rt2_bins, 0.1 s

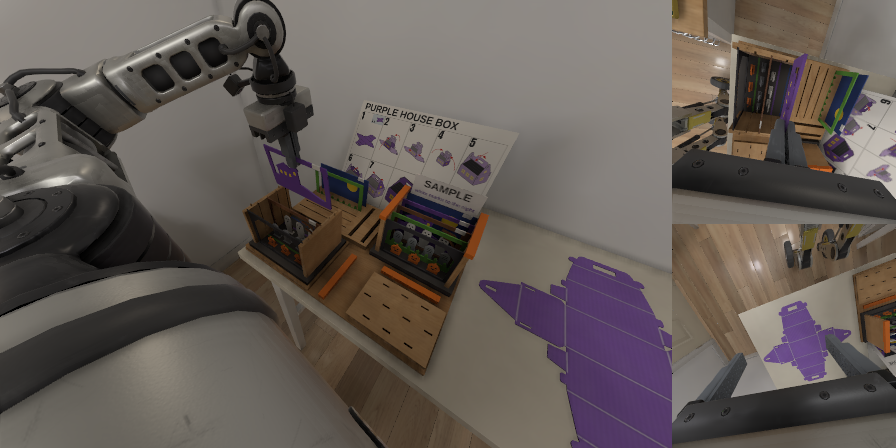R 342 -316 427, 0 0 -100, 0 100 0, 110. L 344 403 252, 12 2 -99, 99 11 13, 2. Base. Head 43 45. Camera 99 55 483, 52 48 -71, 68 -73 0

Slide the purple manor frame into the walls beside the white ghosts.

0 128 128 128 128 128 128 0 127 128 125 128 127 128 255 128 128 128 128 128
